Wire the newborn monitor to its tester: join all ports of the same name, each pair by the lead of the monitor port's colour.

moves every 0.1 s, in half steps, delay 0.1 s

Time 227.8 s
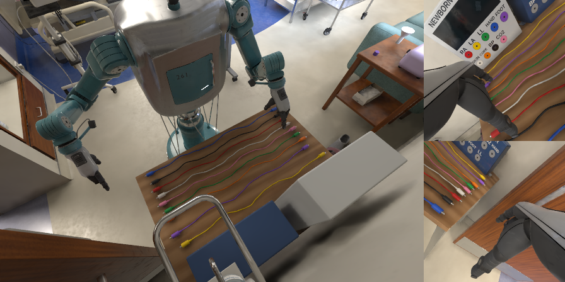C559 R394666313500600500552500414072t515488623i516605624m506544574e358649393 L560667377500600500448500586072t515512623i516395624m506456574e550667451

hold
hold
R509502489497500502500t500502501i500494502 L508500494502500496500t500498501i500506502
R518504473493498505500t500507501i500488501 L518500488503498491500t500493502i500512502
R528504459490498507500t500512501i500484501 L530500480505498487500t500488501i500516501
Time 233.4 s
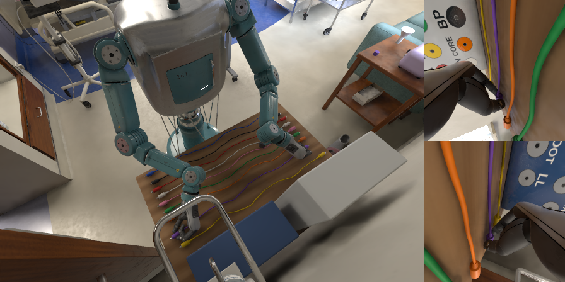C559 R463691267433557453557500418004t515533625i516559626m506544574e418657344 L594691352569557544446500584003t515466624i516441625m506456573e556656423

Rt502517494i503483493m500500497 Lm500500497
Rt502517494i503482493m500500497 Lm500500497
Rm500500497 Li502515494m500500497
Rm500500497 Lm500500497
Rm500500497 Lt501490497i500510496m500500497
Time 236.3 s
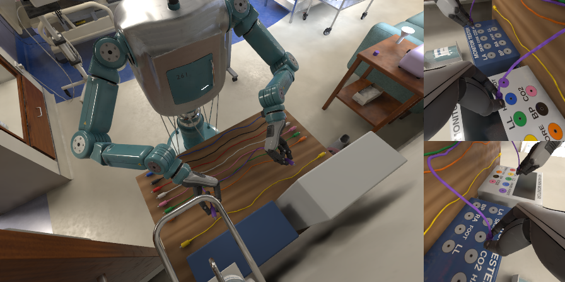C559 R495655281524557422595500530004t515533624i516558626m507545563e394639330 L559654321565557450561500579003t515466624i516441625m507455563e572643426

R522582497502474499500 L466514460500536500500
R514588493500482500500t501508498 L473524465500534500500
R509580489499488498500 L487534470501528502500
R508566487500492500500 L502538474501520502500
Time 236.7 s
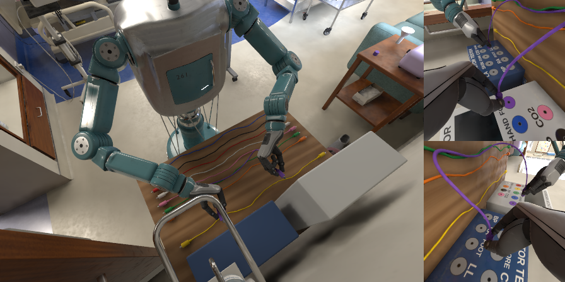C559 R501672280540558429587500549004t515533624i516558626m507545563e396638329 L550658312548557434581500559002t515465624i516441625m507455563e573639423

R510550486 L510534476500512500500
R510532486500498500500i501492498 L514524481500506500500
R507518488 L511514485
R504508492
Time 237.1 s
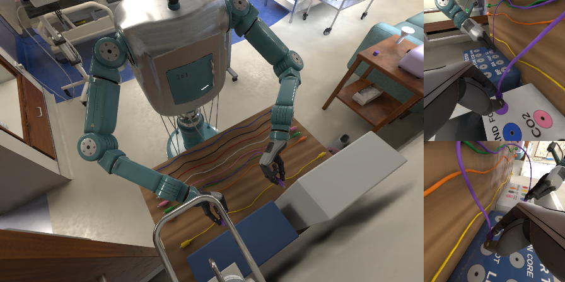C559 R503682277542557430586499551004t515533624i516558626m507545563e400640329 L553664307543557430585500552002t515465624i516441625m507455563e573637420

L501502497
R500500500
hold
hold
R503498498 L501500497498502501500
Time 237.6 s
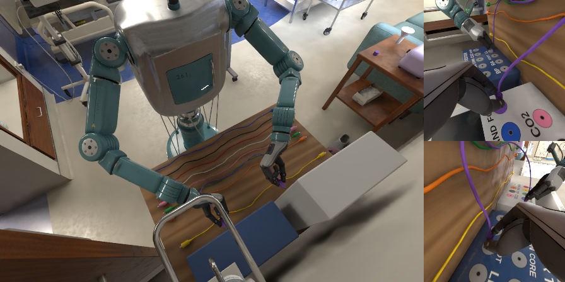C559 R503682276542557430586500551004t515533624i516558626m507545563e401640329 L553665306543557430585500552002t515465624i516441625m507455563e573637419

R505498494498498501500 L502498496
R506498491 L505498494
R506500491 L504500492
R504500492 L504500492
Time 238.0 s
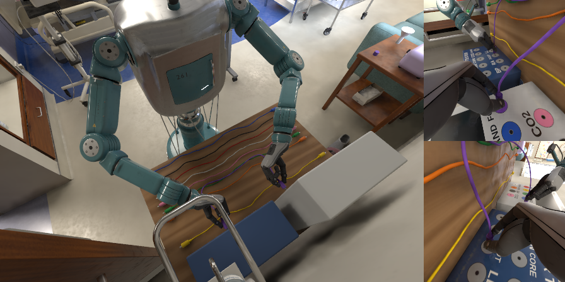C559 R504682275543557430585500552004t515533624i516558626m507545563e402639328 L553665305542557429586500551002t515465624i516441625m507455563e573636419

R503500493 L504500492
R502500492 L505498494
R502500492 L505500494
R502500492t501509498i502491497
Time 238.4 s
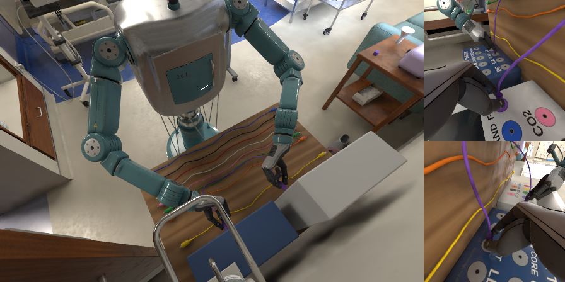C559 R504682274543557430585500552004t515533624i516558626m507545563e403639328 L554664304542557429586501551002t516465624i516441625m507455563e573635418

Rt501511497i502489496
Rt501513496i502487495 L503500498
Rt501514495i502486495
Rt501520492i503481492 Lt501481493i503519492
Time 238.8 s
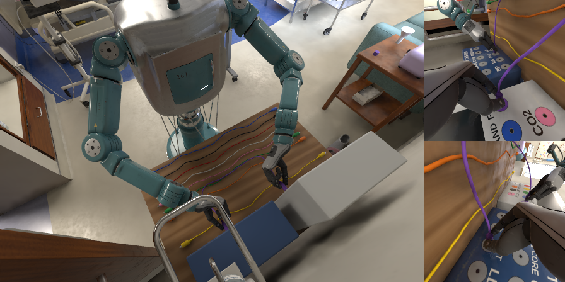C559 R505682274543557430585500552003t516534624i516558626m507545563e404639328 L554664304542557429586501551002t516465624i516441625m507455563e573635418

R503498493t503532485i506469484m500499501 L507500495t503469485i506530484m500500501
R503498491t505540478i508461476 L508500494t504462480i508536478
R502498489 L510500493i508536478m499500500
R503498486i509460475m500500499 L510502493i508537478m500500499
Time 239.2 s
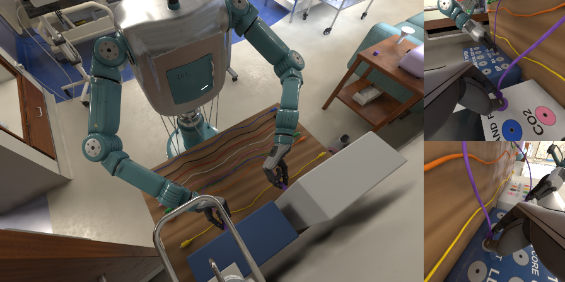C559 R505682273543558430585500552001t516535624i516558626m507544564e404639328 L554664303542557429586501551001t516464623i516442624m507455564e573635417

R503498483 L512502489
R505498482m500501499 L514500488t504463480
R504496481 L515500487
R504496478 L515500487
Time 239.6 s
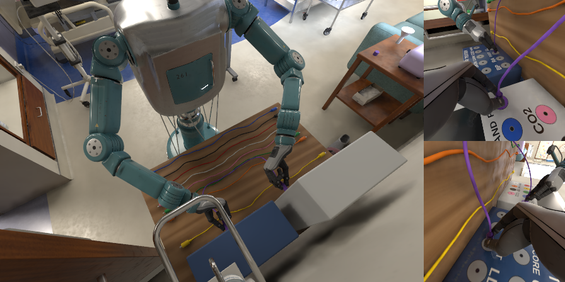C559 R505682272543558431585500553001t516536623i516558626m507545563e405639328 L555664303541557429586501551001t516464623i516442624m507455563e573634417

R503496476 L517500486
R503496476 L519498485
hold
hold
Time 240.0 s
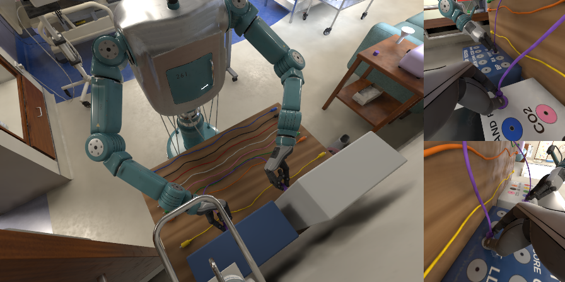C559 R506682272543558431585500553001t516536623i516558626m507545563e407639327 L555664302541558429586501551000t517464623i516442625m507455563e573633416

R501498484t503530486i506467483 L513500491t502471486i505529485
R500498493t501511497i502488496 L507500495t501490497i502511497
R499498496t500499500i500501500 L503500498t500501500i500499500
R499500498t500499500i499501500 L500500500t500501500
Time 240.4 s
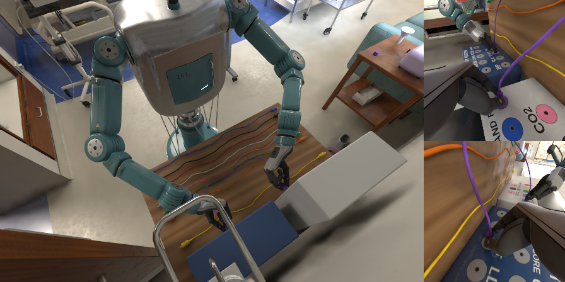C559 R506682272543558431585500553002t516536624i516559626m507545563e406639327 L555664302541557429586501551001t517464623i517441625m507455563e573634416

R500500500t500499500i499502500 L500500500t499501500i499499500
R499496503t500498499 L497498502t500502500i500499500
R496482508t500495499i500505499m500500502e485484493 L494484509t500502500i500498500
R492462513t499494500m500501504e477478491 L490468517t500502499i500498499
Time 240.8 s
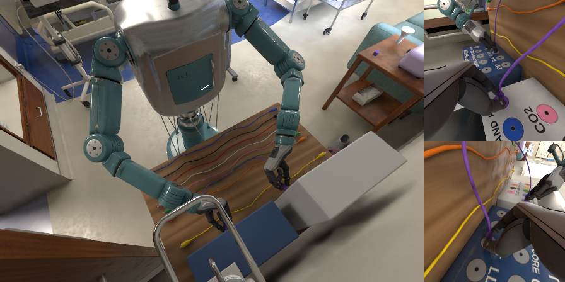C559 R506681272543557430585500552006t516533624i516562626m507545563e405639327 L555663302542557429586500551006t517467624i516439625m507455563e573634417

R490438517t499496501i500503499m500499505 L489452530499496498500t499503500i499499500m500500502
R487420521t499499501m500498508 L489448544499492498500i499499500m500501506
R481410522500506500500 L500466553497482499500t498502501i499499501m500501505
R475414524498512501500m500501503 L515488558493472500500m500501507
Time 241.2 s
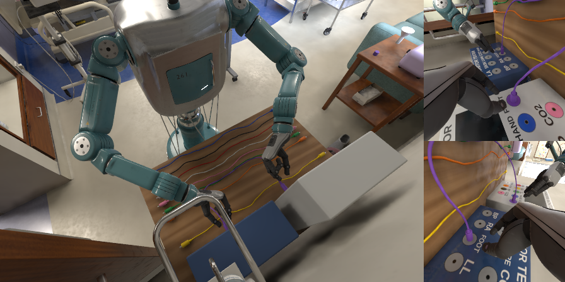C559 R503667276542557429586500552011t515528624i516565625m507544570e399634326 L553654310545556431584500555009t517470624i516437625m507456566e576634421

R468436524496522498500m500500502 L523500559489466498500i500499500m500500505
R461464524495532496500m500500502 L525504558489464498500m500500505
R459482521493536497500 L526506555491464497500
R458490517492538498500 L527506554491464497500m499500502
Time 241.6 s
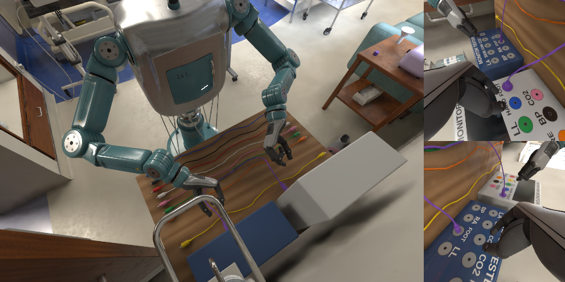C559 R495655281529554421594501535011t515529624i516565625m507544573e392634328 L558654323562551440568504573010t515471624i516436625m507456572e574642431

R460498515492538496500 L527506554489466498500
R460502515492538496500 L526508552489466498500m500500501
R460504515491536497500 L528508551491466497500m500500501e482528530
R461506514491536497500 L528508551491466497500e480526528
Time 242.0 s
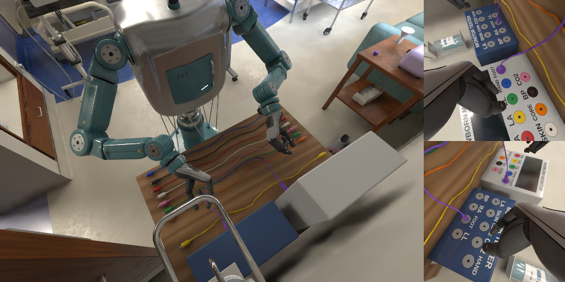C559 R487655284511550414599500512011t515529624i516565625m507544574e389642334 L564655333574547452550509586010t515471624i516436625m506457574e570650440

R461508514492538498500 L526508552491464497500e478526527
R461508514492538498500 L525510554492464498500e474526525
R460510515492538498500 L525512554492466498500
R460510515493536497500 L525512554492466498500
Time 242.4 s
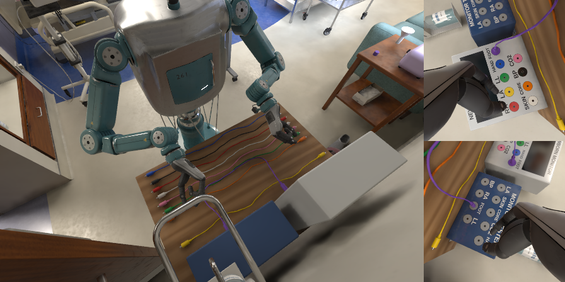C559 R476656287485544411598497482011t515529624i516565625m507544574e391650341 L571657347586543471524515596010t515471624i516435625m506457574e566655446

R461512517493536497500 L523514555494464499500
R460514520493538497500 L520516557496464501500
R460516523496538498500 L516516559497464502500
R458518527498538497500 L513518559497464502500
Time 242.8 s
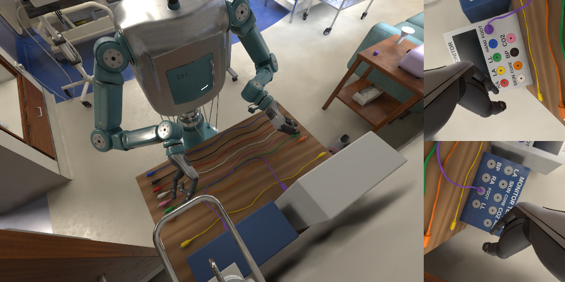C559 R467659291463541417590494457011t515529624i516565625m507544574e394657348 L576660359590542492499520598010t515471624i516435625m506457574e560660451

R455520531501538497500 L507522560499464506500
R456524535502536496500 L501528562503466508500
R457530544507536495500e513520533 L490532563507468510500e472516509
R456538552511534495500e510522539 L479536561510470515500e470516506
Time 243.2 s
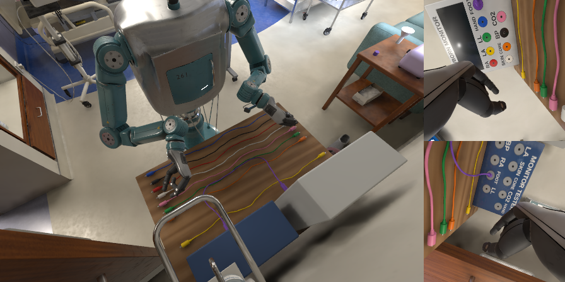C559 R456663299443543430575492434011t515529624i516565625m507544574e397663355 L577665374587546515474519595010t515471624i516435625m506457574e554664454

R457544561517532493500e511532570 L469544560514472520500e449524511
R456550567519530492500e514540602 L464548561514476520500e420532521
R461552560515524494500e511534609 L466548557511480517500e408532529
R468548549512516497500e500520585 L472546548509484513500e417522530
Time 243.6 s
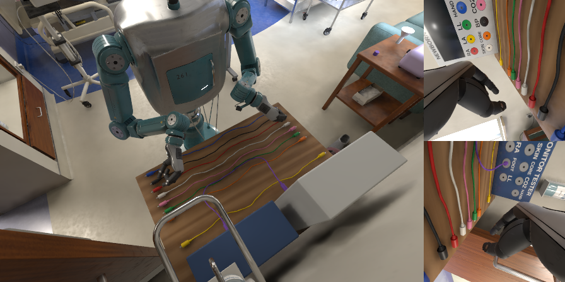C559 R447673313432554450558497418011t515529624i516565625m507544574e399669370 L570675387576555535455506589010t515471624i516435625m506457574e543669457

R478540535508510497500 L481540532506490508500e445510526
R485530525 L487530521
R493518512 L492516510
hold
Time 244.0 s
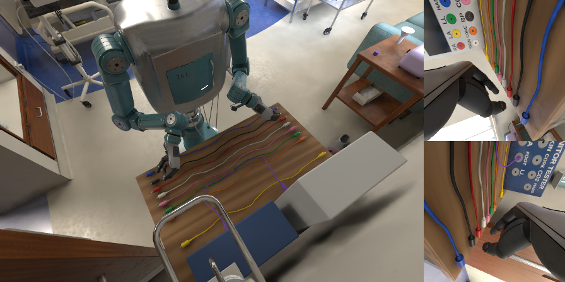C559 R442681320430557457553500415011t515529624i516565625m507544574e398672383 L566682394571557541449501586010t515471624i516435625m506457574e531672463

R500502500
L502500499
R499502498 L503502501
R491512494500502500500 L510512508501498502500
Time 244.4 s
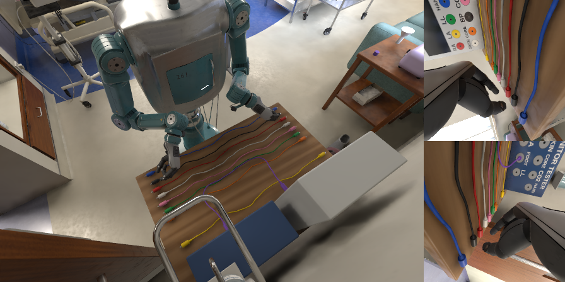C559 R442682320430557457553500415011t515529624i516565625m507544574e397672383 L566682394571557541449501586010t515471624i516435625m506457574e531672464

R480524489 L519524514
R475536488 L521534517
R478540489502500499500 L519538514500498500500
R485534493 L511532509
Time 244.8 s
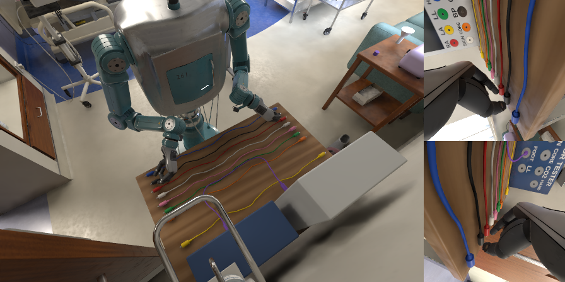C559 R438688318430557457552500414011t515529624i516565625m507544574e394671384 L569688397570558542448500586010t515471624i516435625m506457574e532671467

R495522496 L505522504
R500512500
hold
Rt500501500 L500502500
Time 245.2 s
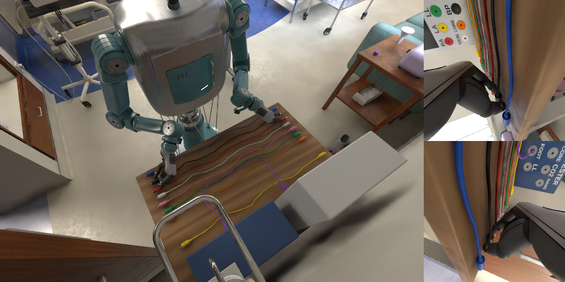C559 R437691317430558458552500414011t515529624i515565625m507544574e391670384 L570692398570558543448500585010t515471624i516436625m506457574e532670469

Rt501509498i501492498m500500499
Rt502515496i502486496m500500497 Lt501497500i500501500
Rt502517495i502484495 Lt501495500i500504500
Rt502512496m500500497
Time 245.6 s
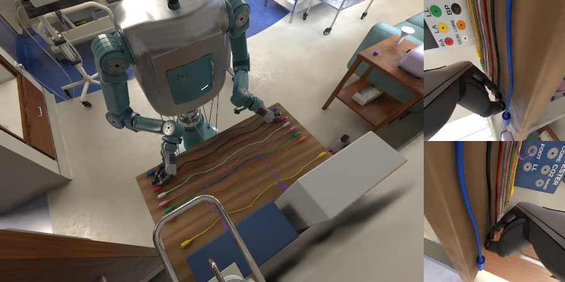C559 R437692317430558458552500415002t515535623i516561624m507544572e391670385 L570692398570558543448500585009t515470624i515436625m506457574e532670469

Rm500500497 Lt500495500i500504500
Rm500500497 Lt501495500i501505500
R500500500t501512496i502488496m500500497 Lt501495500i501505500
Rm500500497 Lt501498499i501503499
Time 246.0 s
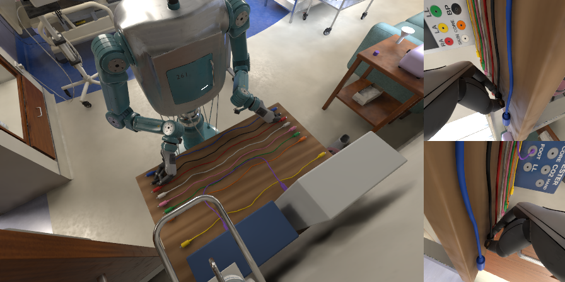C559 R437692317430558458552500415002t515536623i516560624m507544568e391670385 L570692398570558543448500585003t515466625i515438626m506457574e532670469

Rt501509497i502490497m500500497 Lt501492497i501509497m500500498
Rt501504499i501495499m500500497 L501502502t502486494i503515494m500500497
Rt501503500i501496500m500500497 Lt502483494i503517494
Ri500495499m500501498 Li503517494m500500497
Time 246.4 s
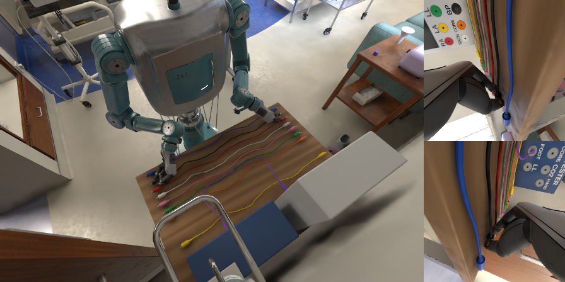C559 R437691317430558458552500415002t515535623i516560624m507544565e391670385 L571691398570558542448500585001t515464624i516439625m506456572e532670469

Rt501507498i501494498 Lm500500497
Rt501509497i501492497m499501499 Lm500500497
Rt501507498i501494498 Lm500500497
R502498499t500504499i500497499 L500498500
R505482494500498500500 L500482493503504501500t502485495m500500497
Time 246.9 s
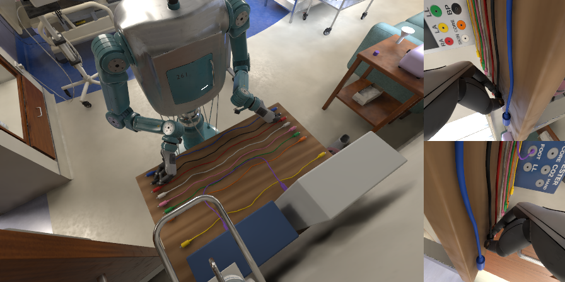C559 R437692317430558458552500415003t515535623i516560624m506545563e391670385 L571692398570558542448500585001t515464624i516439625m506456569e532670469

R512462489500492500500 L503462483500508500500t501488496i502514495m500500497
R525442480500484500500t501505499i501495499 L506444467500516500500t501493498i501509497m500500497
R539430468498478501500 L509430450500522500500t501494499i501507498m500500497
R553426457500472500500e524496440 L514426435500530500500t501494498m500499498e542496452
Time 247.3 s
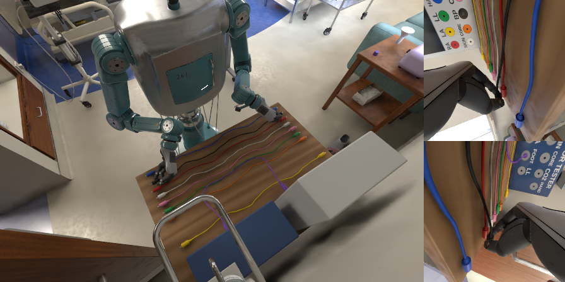C559 R439686316432558455555500417004t515534624i516561624m506545563e393670381 L571686395571558540451500587001t515464624i516440625m506456566e534671467

R561428451500466500500e526490431 L516428424500534500500m500499498e549490447
R565434450500462500500t500507498i501493498e525488434 L516434421500536500500t501492497i501508497e549488447
R569444455500460500500t500508498i501492498e526486439 L515442422500538500500t501490497i501510497
R570454464500460500500t500510497i501490497e523486445 L511454427500540500500t501488496i502511496
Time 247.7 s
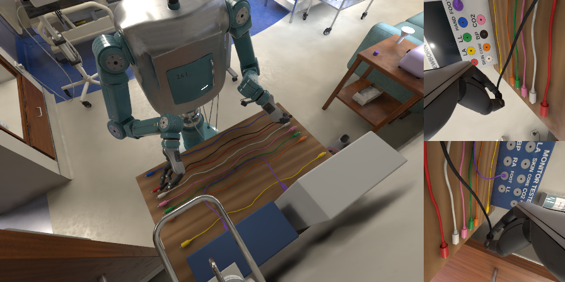C559 R453669304445557439575501433003t515535624i516560625m506545563e398669368 L574669378579558521475499597003t515465624i516440625m506455563e543669455

R573460472500462500500t501512496i502489496e522484451 L507462432500540500500t501487496i502513496
R574468481499462498500t501513496i502487496 L503468437498540501500t502485495i503515495
R576474487499460498500t501514495i502486495 L501472441498540501500t502484494i502516494
R575478490500460500500 L499478445500540500500t502484495
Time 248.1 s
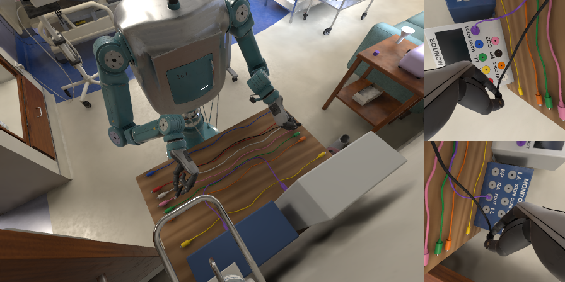C559 R469661298464557426590501457002t515535624i516560625m506545563e404665358 L576661362582558497504499600002t515464624i516440625m506455563e552665448

R576480494500460500500t501515495i502485495 L497482446500540500500i502516494
R577484498502460499500t502515495 L497486446498540501500t502486496i503514495
R577488498502460499500 L497486449498540501500t502484494i503516494
R577490498502460499500 L496490452498540501500
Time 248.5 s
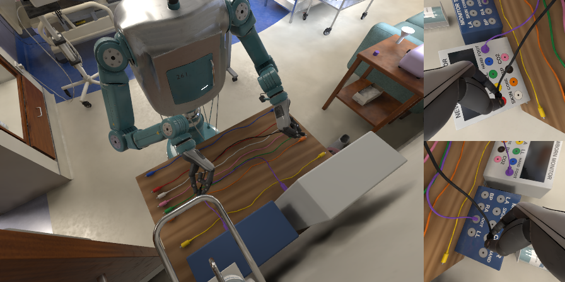C559 R486656296487557419599501485002t515536624i516560625m506545563e408662350 L575657350577558474533499595002t515464624i516440625m506455563e560660446

R578494500500460500500 L494494453500540500500
R576498501499460498500 L493498451500540500500
R575504500501460497500 L495502450500540500500
R574512498502460499500 L498512451501540502500
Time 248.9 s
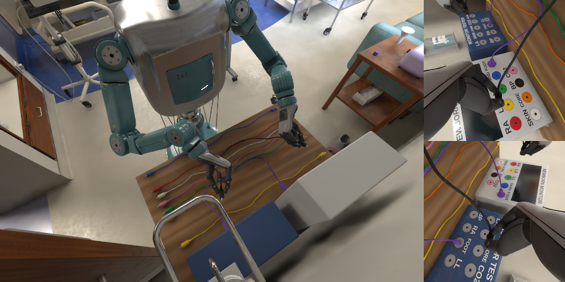C559 R504655296511557419599501514002t515536624i516560625m506545563e413657343 L574655338567557453558499581002t515464624i516440625m506455563e568653444

R573526496500462500500 L499526452499538503500
R563552493500464500500 L501552458498536501500
R549576491500468500500 L502576464500532500500
R528586488500478500500 L506584474500522500500
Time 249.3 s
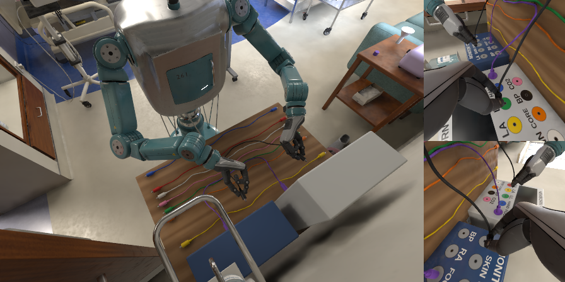C559 R520661295533558425592501540002t515536624i516560625m506545563e417652338 L573661328551558436578500562002t515464624i516440625m506455563e573647441

R514586488500488500500 L508582483500512500500
R507572488500494500500 L507568488500506500500t503487496i502514495
R505554487500496500500t501510497i502490497 L507552488500504500500t502492498i501509497
R507536485t500505498i501494498 L508534487500504500500t502494498i500507498
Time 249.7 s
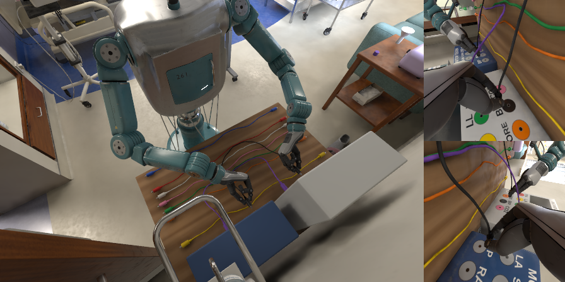C559 R524676293540558429587501550002t515536624i516560625m506545563e418652338 L574676323544558431584500554002t515464624i516440625m506455563e572648438

R508522487500498500500 L508520487
R504508492 L504510492
hold
hold
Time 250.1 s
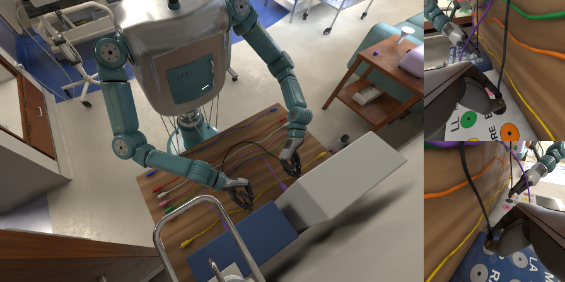C559 R526683290542557430586500551003t515534624i516560625m506545563e420651337 L576683321542558430586500552003t515465624i516440625m506455563e571648436

hold
R503500498 L502496496
R505498497502498499500 L504494492
R507498495 L503496491
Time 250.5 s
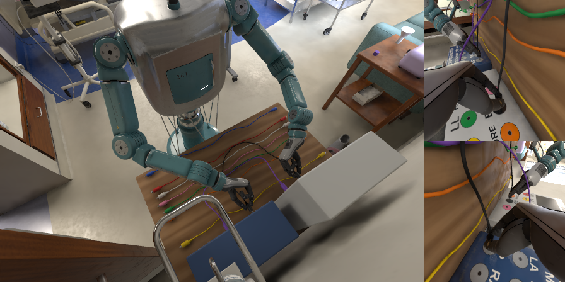C559 R526683290542558430586500551003t515534624i516560625m506545563e420651337 L576682320542558430586500552003t516465624i516440625m506455563e571648435

R504498492 L504500492
R505498494 L504500492
R504498492 L504500492
R503498491 L504498492
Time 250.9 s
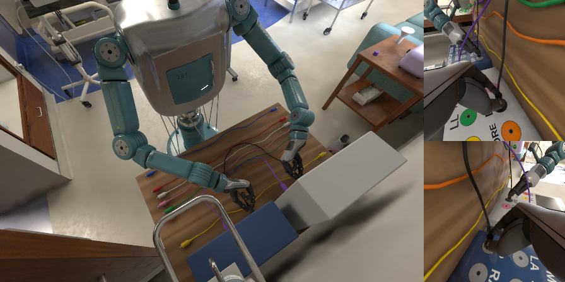C559 R527682289543558430585500552003t515534624i516560625m506545563e421650336 L577682318542558430586500552003t516465624i516440625m506455563e571647433

R503498491t501507498i501493498 L505498494
Rt501509498i501492498 Lt499491498i501509497
Rt501511497i502490497 Lt499490497i502511496
Rt500512496i501488496 Lt499488497i502512496
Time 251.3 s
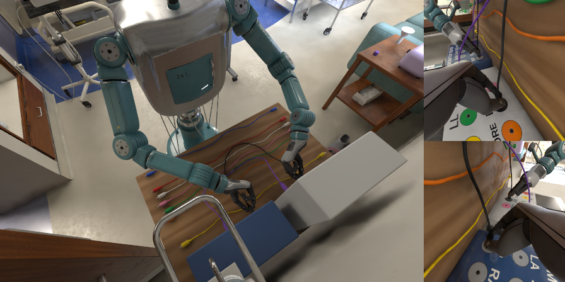C559 R528682288543558431585500552003t516535624i516560625m506545563e422649335 L577682318542558430586500552003t516465624i516440625m506455563e571647432

Rt500513496i502486495 Lt500486495i502514495
R500500493t501519493i503481492 L505500497t500480493i503519493m500500501
R500498490t503531485i506470484m500500501 L507500495t503468485i506530485
R499498488t504538480i508464479 L508500494t504461479i508538478
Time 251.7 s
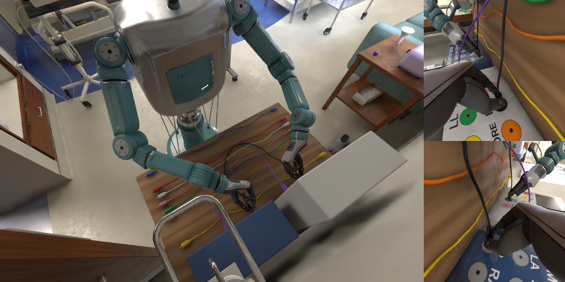C559 R528682288543558431585500552002t516536624i516559625m506545563e422649335 L577682318542558430586500552002t516464624i516440625m506455563e571647432

R501498487t504538479i508464478 L510500493t504462478i508538477
R503500486 L510498490
R503500483 L512498489i508539477m500500499
R504498481m500500499 L514498488t504463480
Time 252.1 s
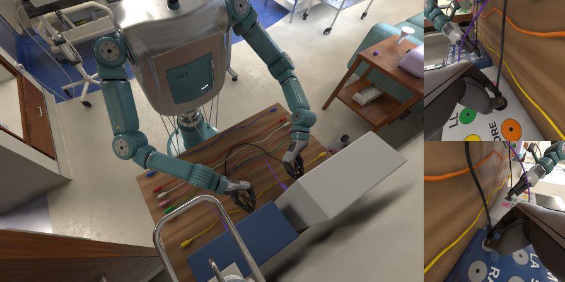C559 R528682287543558431585500553000t516537623i516559624m506545563e422648335 L578682317542558430586500551000t516462623i516440625m506455563e571647432

R505498479 L514498485
R506498477 L514498485
R506498474 L517498486497498499500
R505498475 L518496483
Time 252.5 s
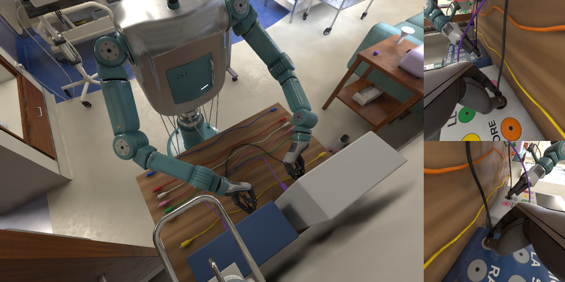C559 R528682286543558431585500553000t517537623i516559624m506545562e423647334 L579682317542558430586500551000t516462623i516440625m506455562e571646430

L518496483t505462478i508539477
hold
hold
R501498484t501520492i503480492 L512498489t501479491i503521491
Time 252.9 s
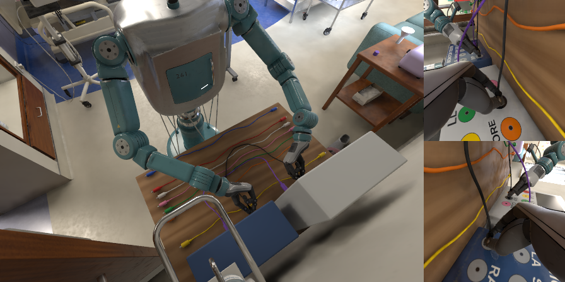C559 R528682286543559431585500553000t517537623i516559624m506545562e424647334 L579682316541558430586500551000t517462623i516440625m506455562e571646430

R502500492t499500500i500499500 L505498494t499500500i500501500
R502500496t500499500i500501500 L503498498t500501500i500499500
R500500500t500499500i500501500 L502498499t501501500i501499500
Rt500499500i500501500 L500500500t500501500i500499500
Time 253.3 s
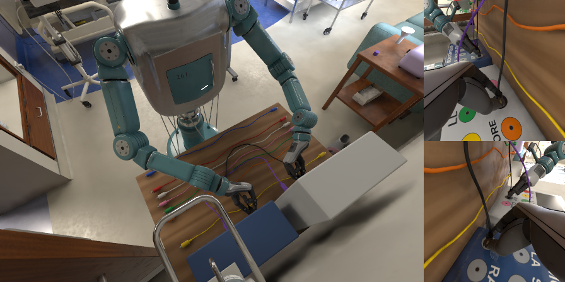C559 R528682286543558431585500552004t518535624i516561625m506545562e423648334 L579682316542558430586500552003t517465624i516438626m506455562e571647431

R499498503t500498500i500502500 L497498502t499502500i500498500
R496482508t500498499 L496482508t499503500i500497500
R492462513 L492462513t499503499
R488438518t499497500i500499500m500500502e484502499 L491438518t500504500i500499500m500501503
